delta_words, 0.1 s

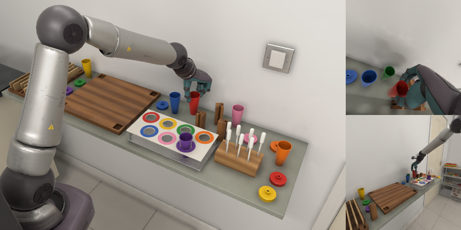R 74 632 889, 0 100 0, 73 0 69, 37, tips 15 18 125, 24 70 125, 7 70 125, -10 40 64, -21 40 57. Base. Camera 762, 0 63 78, 100 1 0

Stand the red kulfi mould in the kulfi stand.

R left 60 up 15 near 11 ccw 3 close 15t501508499i500496500m500496499r500500497l500500499 B500500500
